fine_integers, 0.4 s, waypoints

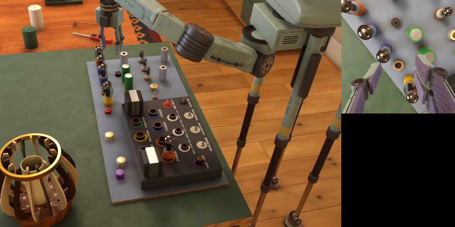R 738 -141 184, 0 0 -100, -84 55 0, 49. Base. Camera 881 1125 952, -22 -73 -65, -97 24 6
73826,-14057,18403,-14967,27618,77,4944,0,0,0

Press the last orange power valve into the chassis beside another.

77037,-27814,14848,-15665,27175,6,4944,-15,-8,1
